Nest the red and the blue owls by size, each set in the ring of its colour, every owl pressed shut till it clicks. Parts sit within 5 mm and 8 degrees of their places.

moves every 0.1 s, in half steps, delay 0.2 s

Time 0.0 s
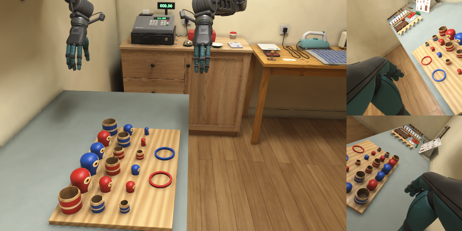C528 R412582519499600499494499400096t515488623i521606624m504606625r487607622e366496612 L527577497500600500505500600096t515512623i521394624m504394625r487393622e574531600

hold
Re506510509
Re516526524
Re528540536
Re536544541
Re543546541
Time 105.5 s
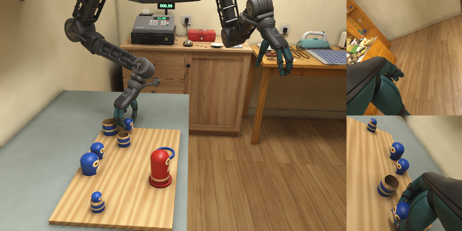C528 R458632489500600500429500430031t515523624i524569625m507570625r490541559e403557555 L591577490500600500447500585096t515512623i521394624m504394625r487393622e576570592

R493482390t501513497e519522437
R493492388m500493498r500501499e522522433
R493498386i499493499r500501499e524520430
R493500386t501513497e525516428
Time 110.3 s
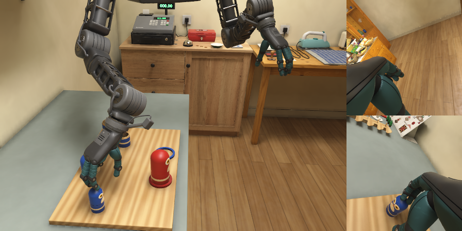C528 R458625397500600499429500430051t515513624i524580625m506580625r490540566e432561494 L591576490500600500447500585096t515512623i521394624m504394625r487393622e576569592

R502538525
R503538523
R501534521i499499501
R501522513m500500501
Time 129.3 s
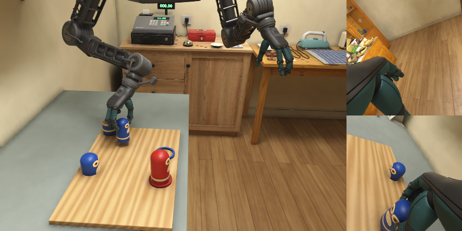C528 R457623471500600500429500430041t515517624i524574626m506574625r490541560e404560545 L591576490500600500447500585096t515512623i521394624m504394625r487393622e576570592

R443460571e437434551
R440480574r500501498e442426556
R443492569e451426550
R458508548e470448534
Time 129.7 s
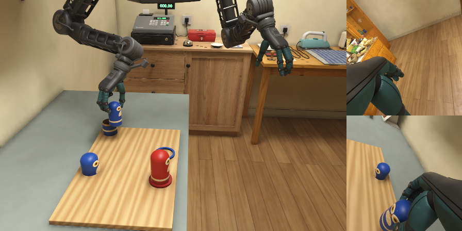C528 R447612483500600500429500429041t515517624i524574625m506574625r490542558e393551552 L591576490500600500447500585096t515512623i521394624m504394625r487393622e576570592

R475520529500502502500e485474519
R491518512
hold
hold
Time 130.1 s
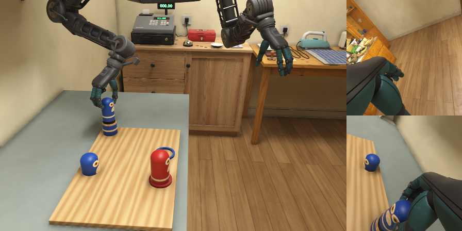C528 R440613491500600500429500430041t515517624i524574625m506574625r490543556e386540560 L590577490500600500447500585096t515512623i521394624m504394625r487393622e576570592

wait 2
R500502500
R500506500
R502512500
R502520500
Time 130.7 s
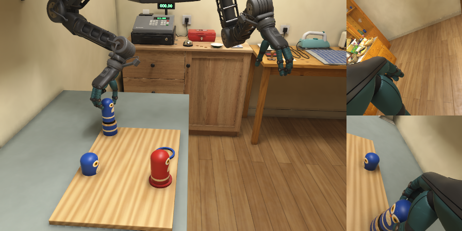C528 R440615492500600500429500430041t515517624i524574625m506574625r490543556e386540560 L591576490500600500447500585096t515512623i521394624m504394625r487393622e576569592

R500530500
R500536502
R500540500
R500540500
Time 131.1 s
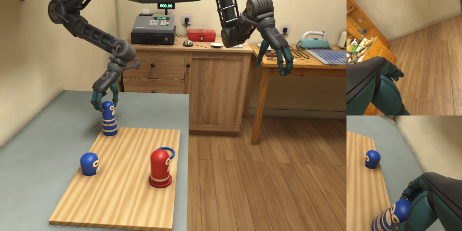C528 R440618492500600500429500430041t515517624i524574625m506574625r490543556e387541560 L591576490500600500447500585096t515512623i521394624m504394625r487393622e576569592

R500536500e506512491
R500530500
R500518500
R500506500
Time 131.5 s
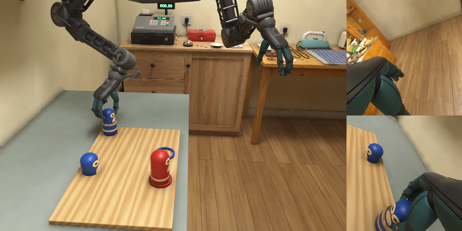C528 R440626492499600500429500430041t515517624i524574625m506574625r490543556e389544560 L591576490500600500447500585096t515512623i521394624m504394625r487393622e576570592

hold
hold
R500498500t501508499i500496500m500496499
Rt500501500i500500501m500499500
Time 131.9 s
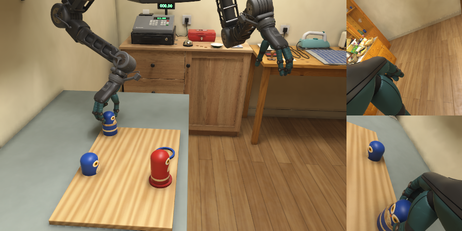C528 R440629492500600500429500430041t515517624i524574625m506574625r490543556e390544559 L591576490500600500447500585096t515512623i521394624m504394625r487393622e576570592

R500496500t500498500i500502500m500502500
R500490500t500496500i500504500m500504500
R498466498t500490500i500511500m500512500r500499502
R498442489t500488500i500514500m500514500r500499505
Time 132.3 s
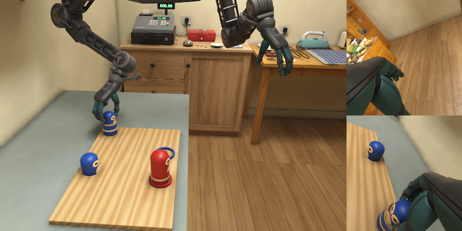C528 R440628492500600500429500430045t515515624i524576626m507575625r490543556e390544559 L591576490500600500447500585096t515512623i521394624m504394625r487393622e576570592

R499436461i500510500r500498506
R496448429t500496500r500499506e492508461
R494472400r500499505e502524439
R493494386e512536429
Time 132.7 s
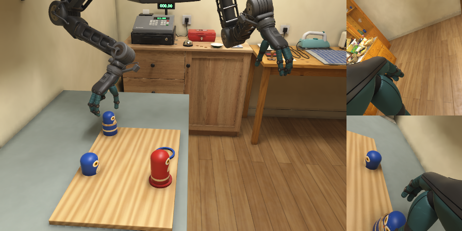C528 R439618487500600500429500430071t515504624i524589626m507589625r490541562e388542559 L590577490500600500447500585096t515512623i521394624m504394625r487393622e576570592

R494514382t500501500e521542427
R494522382500500498500e523540425
R492524381e526534424
R492524381e530530423
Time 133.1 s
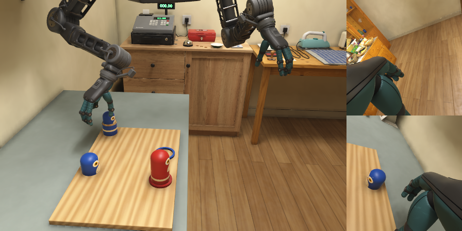C528 R438617465500600500429500430071t515503624i524590626m507590625r490540566e390549546 L591577490500600500447500585096t515512623i521394624m504394625r487393622e576569592

R494524384e534524424
R494524394e535520430
R496526421e529516447
R497528450
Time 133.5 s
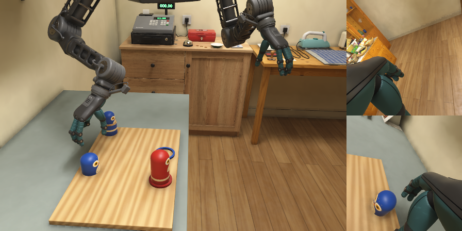C528 R437622441500600500429500430071t515504624i524590626m507590625r490540566e396555530 L591576490500600500447500585096t515512623i521394624m504394625r487393622e576569592

R499520479
R499508494
hold
hold
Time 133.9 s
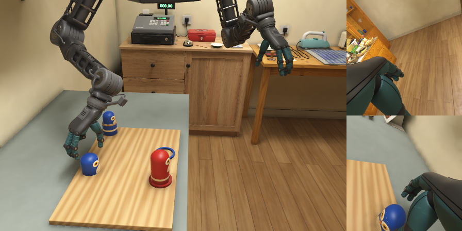C528 R436626432500600500429500430071t515504624i524590626m507590625r490540566e401558522 L591576490500600500447500585096t515512623i521394624m504394625r487393622e576570592

hold
R500516500
R500534500
R500546500
R500544500
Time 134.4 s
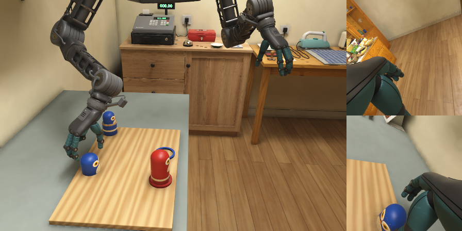C528 R436627432500600500429500430071t515504624i524590626m507590625r490540566e401558522 L591576490500600500447500585096t515512623i521394624m504394625r487393622e576569592

R498536500
R500526500
R500516500
hold
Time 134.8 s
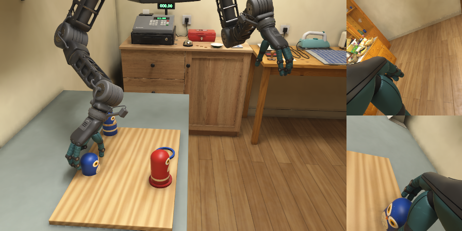C528 R436636432500600500429500430071t515504624i524590626m507590625r490540566e404560522 L591576490500600500447500585096t515512623i521394624m504394625r487393622e576570592

R500500500
hold
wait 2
Rt500505500i500497500m500495500
hold
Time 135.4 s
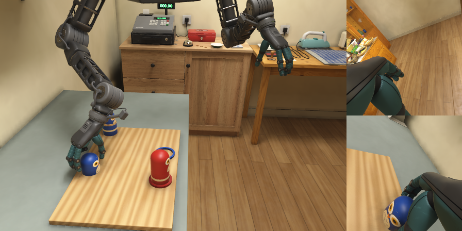C528 R436638432500600500429500430071t515504624i524590626m507590625r490540566e405560522 L591576490500600500447500585096t515512623i521394624m504394625r487393622e576570592

Rt500505500i500497500m500495500
Rt500504500i500496500m500495500
Rt500504500m500495500
Rt500504500i500496500m500495500
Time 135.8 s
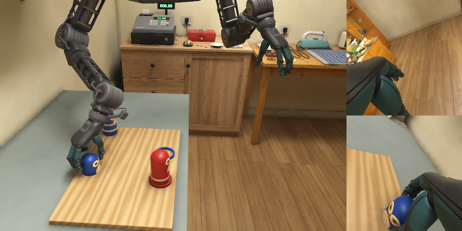C528 R436638432500600500429500430061t515509624i524586626m507585625r490540566e405560522 L591576490500600500447500585096t515512623i521394624m504394625r487393622e576570592

Rt500504500i500496500m500495500
Rt500499500i500495500m500500499
Ri500495500
Rt499500500i499500500m500499500
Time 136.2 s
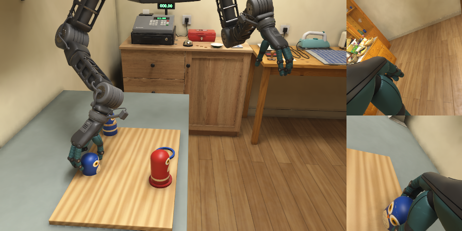C528 R436638432500600500429500430054t516512625i524581626m506580626r490540566e405560522 L591576490500600500447500585096t515512623i521394624m504394625r487393622e576570592

Rt500507499i499499499m500496500
Rt501513499i499496499m500494499r500500497
R500496502t501516498i500493499m500493498
R501480521r500500497
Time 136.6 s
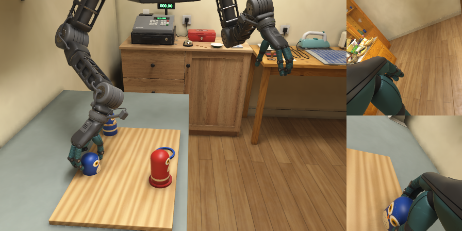C528 R436638432500600500429500430054t515511624i523580626m506580625r490540566e405560522 L591576490500600500447500585096t515512623i521394624m504394625r487393622e576570592

R502460544t501515499i500492500m500492499r500500497
R503448575e456476547
R505444594r500500497
R507444604
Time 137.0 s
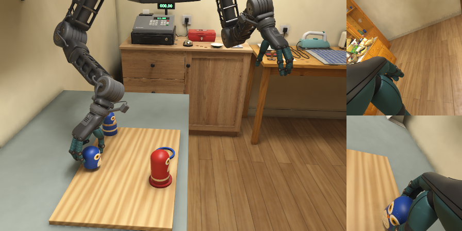C528 R436632438500600500429500430052t515513624i524579626m507579625r490540561e402559525 L591576490500600500447500585096t515512623i521394624m504394625r487393622e576569592

R506446606i499493499r500501497
R506446606e464464568
R506446606e465458564
R507446604r500501499
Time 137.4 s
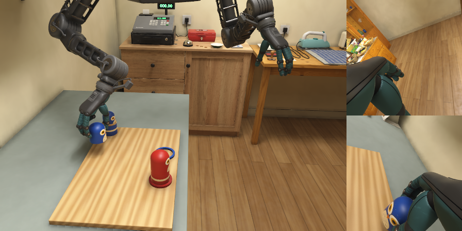C528 R438621458500600500429500430051t515513625i524579626m507579625r490541558e394553538 L591576490500600500447500585096t515512623i521394624m504394625r487393622e576569592

R507448604
R507458602
R505474595r500501499e482456553
R503502568
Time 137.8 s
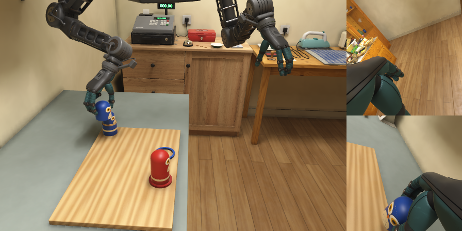C528 R439612477500600500429500430051t515512625i524579626m507579625r490542557e387544552 L591576490500600500447500585096t515512623i521394624m504394625r487393622e576569592

R502522537
R503524513
hold
R500502500
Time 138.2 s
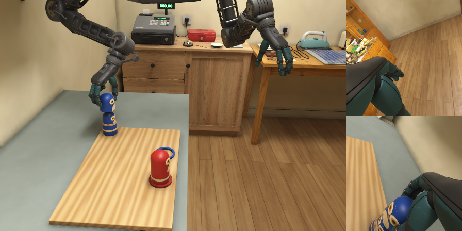C528 R440611492500600500429500430051t515512625i524579626m507579625r490543556e385538560 L591576490500600500447500585096t515512623i521394624m504394625r487393622e576570592

hold
hold
R500506500
R500512502
R500526502
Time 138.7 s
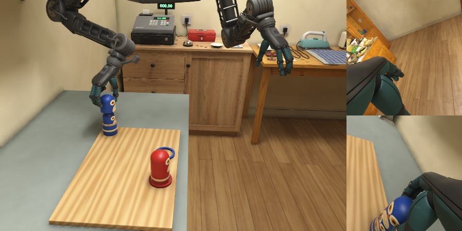C528 R440612492500600500429500430051t515512625i524579626m507579625r490543556e385539560 L591576490500600500447500585096t515512623i521394624m504394625r487393622e576570592

R500538502
R500548500e510516492
R502548500e510516490
R500542500
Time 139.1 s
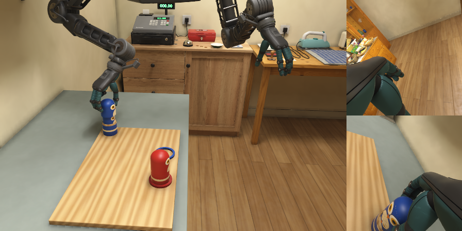C528 R440618492500600500429500430051t515512625i524579626m507579625r490543556e387540561 L591576490500600500447500585096t515512623i521394624m504394625r487393622e576570592

R500532500
hold
R500506500
hold
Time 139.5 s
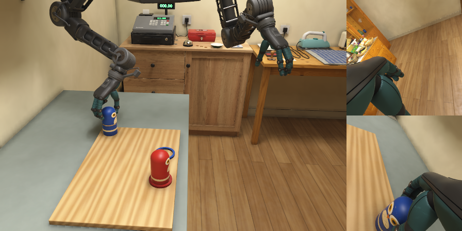C528 R440626492500600500429500430051t515513625i524579626m507579625r490543556e389543560 L591576490500600500447500585096t515512623i521394624m504394625r487393622e576570592

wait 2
R500498500t500508499i500496499m500496499
Rt499500500i500499500m500499500
R500496500t500498500i500502500m500502500
R500490500t500496500i500504500m500504500
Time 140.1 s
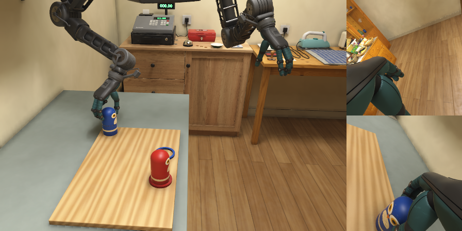C528 R440626492500600500429500430052t516513625i524579626m507579625r490543556e389543560 L591576490500600500447500585096t515512623i521394624m504394625r487393622e576570592

R503470503t500491500i500511500m500511500r500499502
R508452508t500493500i500509500r500499505
R520446519500500502500t500496500m500505500r500499506e496492507
R532454530i500501500r500499506e504498509
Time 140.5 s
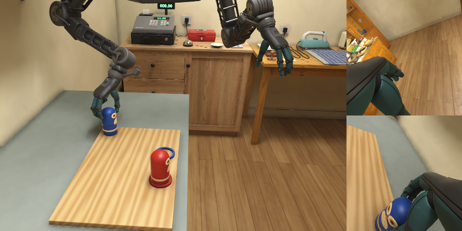C528 R440623492500600500429500430063t515507625i524585626m507585625r490542556e388542560 L591576490500600500447500585096t515512623i521394624m504394625r487393622e576570592

R538474533r500499505e512506511
R533494528t500501500e516512512
R518512519
R508520510r500500501
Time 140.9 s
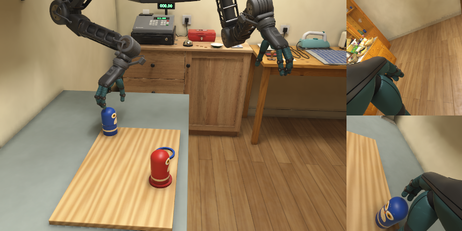C528 R445614497500600500429500430072t515503625i524590626m507590625r490541564e389541562 L591576490500600500447500585096t515512623i521394624m504394625r487393622e576569592

R502522509
R502522511
R503526513
R503528515i499499500m499500502
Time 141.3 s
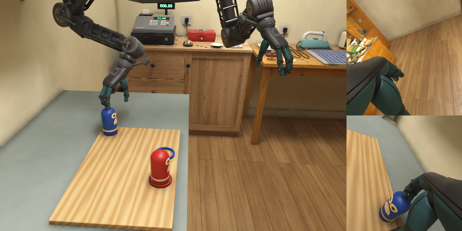C528 R448616500499600499429498430071t515504625i524590626m507590624r490541566e391543563 L590576490500600500447500585096t515512623i521394624m504394625r487393622e576569592

R503526515i499498500
R501524513i499497500
R501514506m499498503
R500504502i499496501
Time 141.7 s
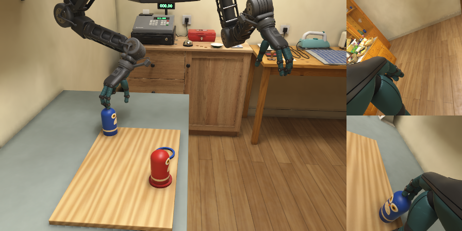C528 R448617500497600496429495430073t515504625i524592625m506591623r490541566e392544564 L590576490500600500447500585096t515512623i521394624m504394625r487393622e576569592

R498494498
R495486495i500498500m500498503
R487486487i501500500
R478490479i501501500m500499500e481486485
